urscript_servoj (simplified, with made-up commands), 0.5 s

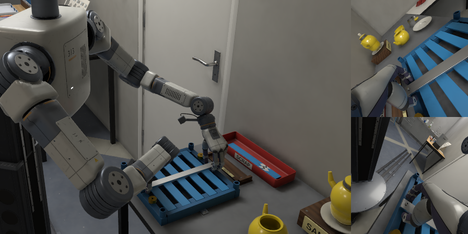R joints 48 18 -89 93 82 -61 -65, 314 58 807, 1 0 -100, -66 75 0, 38, tips 15 20 125, 24 73 126, 6 74 125, -10 40 65, -21 39 59. L joints 21 43 -37 88 66 -50 -32, 527 244 806, -1 -1 -100, -66 75 0, 38, tips 15 -20 124, 24 -73 125, 6 -73 125, -10 -40 66, -22 -39 59. Torso joints 787. Base. Camera 569 -1024 1663, -13 88 -47, 98 17 5
right: servoj([0.8345, 0.3221, -1.5539, 1.6307, 1.4325, -1.0656, -1.1289])
right: rq_move(153)
right: set_thumb([0.015, 0.020, 0.125])
right: set_index([0.024, 0.073, 0.126])
right: set_middle([0.006, 0.074, 0.125])
right: set_ring([-0.010, 0.040, 0.065])
right: set_little([-0.021, 0.039, 0.059])
left: servoj([0.3626, 0.7548, -0.6392, 1.5306, 1.1576, -0.8747, -0.5643])
left: rq_move(154)
left: set_thumb([0.015, -0.020, 0.124])
left: set_index([0.024, -0.073, 0.125])
left: set_middle([0.006, -0.073, 0.125])
left: set_ring([-0.010, -0.040, 0.066])
left: set_little([-0.022, -0.039, 0.059])
set_torso([0.787])
set_base([0.000, 0.000, 0.0000])

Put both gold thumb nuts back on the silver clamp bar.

right: servoj([0.8731, 0.3649, -1.5230, 1.6865, 1.4689, -1.1073, -1.1186])
right: rq_move(150)
right: set_thumb([0.015, 0.019, 0.124])
right: set_index([0.024, 0.074, 0.126])
right: set_ring([-0.010, 0.040, 0.066])
left: servoj([0.3452, 0.8253, -0.6086, 1.6196, 1.1850, -0.9058, -0.5285])
left: rq_move(150)
left: set_index([0.024, -0.074, 0.125])
left: set_middle([0.006, -0.074, 0.125])
left: set_little([-0.021, -0.039, 0.059])
set_base([0.000, 0.000, -0.0001])
